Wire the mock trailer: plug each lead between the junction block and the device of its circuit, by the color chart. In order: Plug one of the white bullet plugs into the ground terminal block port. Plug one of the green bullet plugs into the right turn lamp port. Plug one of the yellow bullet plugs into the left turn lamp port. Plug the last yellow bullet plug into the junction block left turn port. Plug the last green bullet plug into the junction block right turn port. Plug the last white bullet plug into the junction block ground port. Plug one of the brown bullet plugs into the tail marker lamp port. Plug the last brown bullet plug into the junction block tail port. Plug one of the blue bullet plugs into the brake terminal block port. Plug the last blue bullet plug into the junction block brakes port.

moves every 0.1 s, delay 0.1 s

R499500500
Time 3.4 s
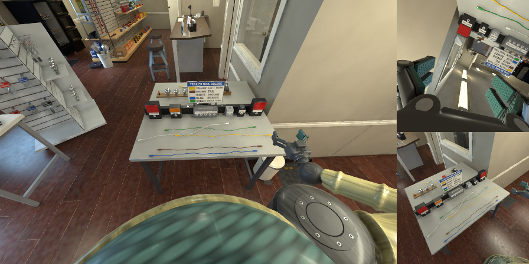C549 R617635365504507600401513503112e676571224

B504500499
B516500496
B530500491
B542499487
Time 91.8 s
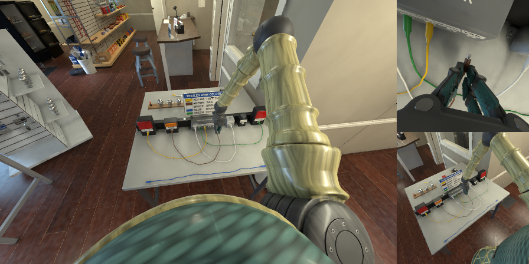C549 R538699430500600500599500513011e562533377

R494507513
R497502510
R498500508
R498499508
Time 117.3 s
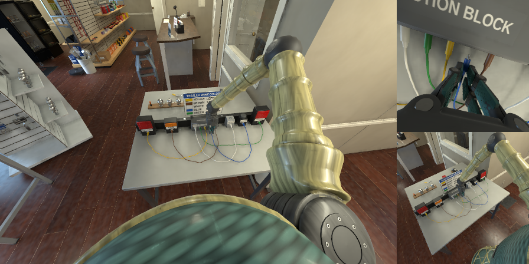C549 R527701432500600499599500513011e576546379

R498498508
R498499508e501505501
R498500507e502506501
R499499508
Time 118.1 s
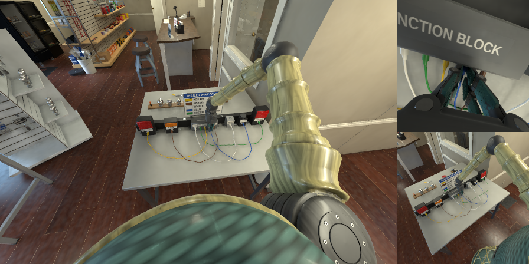C549 R526700438500600498599500513011e576550380

hold
hold
R499499502
R499499498
R499499498
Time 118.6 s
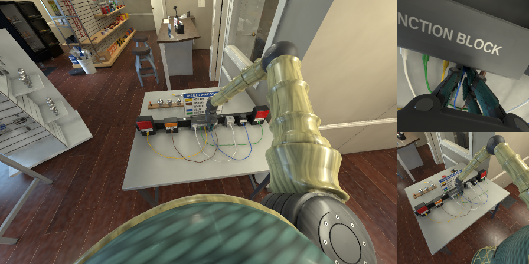C549 R526700438500600499599500513011e576550380

R499499498
hold
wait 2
R499499499500500500511
R499500499
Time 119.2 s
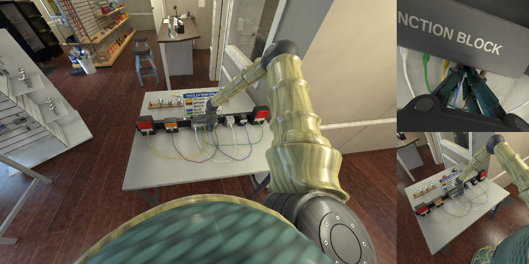C549 R526701437500600500599500513011e575549380

hold
hold
hold
R500490498
R500479494501500500512
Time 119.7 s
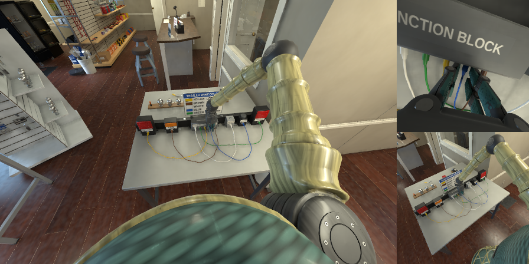C549 R526701437500600500599500513023e575549380

R500468485504500500500e507466489
R501464475508500501540
R501469467510500501540
R501476463511500501533e468443482
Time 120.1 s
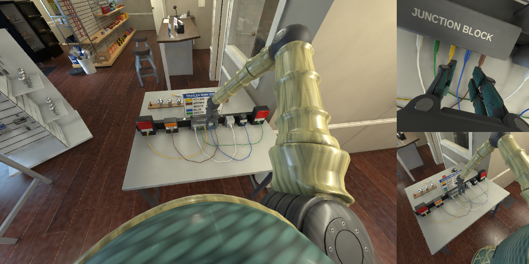C549 R526689431499600507599500513046e577535375

R501481466509500501540e464453484
R501487473507500500533e471468487
R502491478505500500500e487481491
R502493479504500500500e516492493
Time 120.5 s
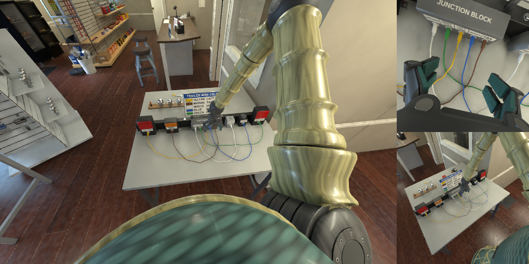C549 R527680417497598522599500513110e563514368

R501492482505500501500e536500495
R501494484504500501500e537504496
R499495490503500500500e524504497
R498498495e509502498
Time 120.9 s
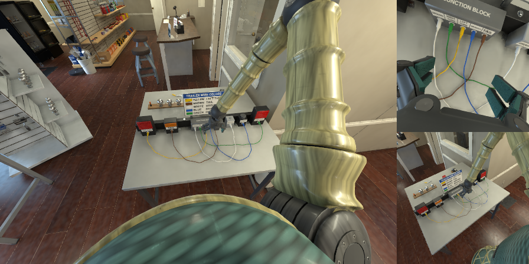C549 R527677409496596528599500513112e574513365

Re501500500
R500500499
hold
R501500500
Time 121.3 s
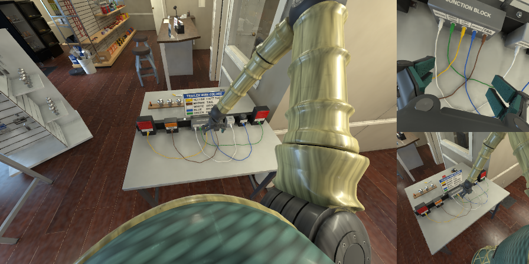C549 R527676408497596529599500513112e577513365

hold
hold
hold
hold
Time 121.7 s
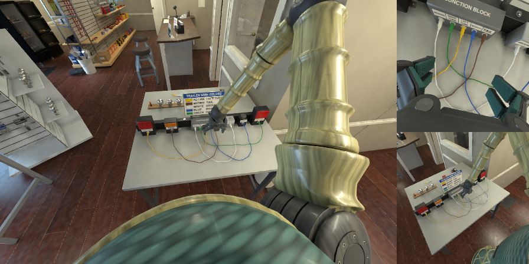C549 R527677408496596529599500513112e577513365

hold
hold
hold
hold
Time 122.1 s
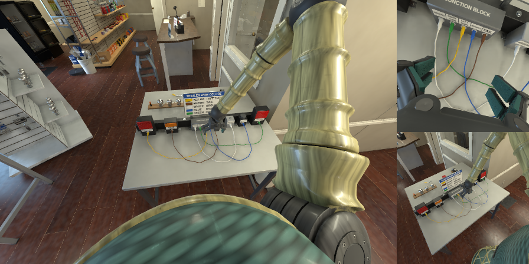C549 R527676408496596529599500513112e577513365

hold
hold
hold
hold
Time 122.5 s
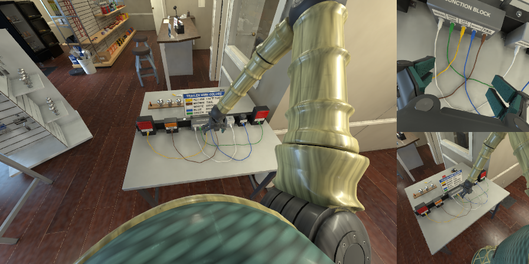C549 R527676408496596529599500513112e577513365

hold
hold
hold
hold
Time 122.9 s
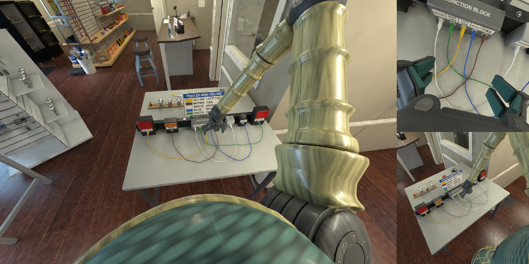C549 R527676408496596529599500513112e577513365

done
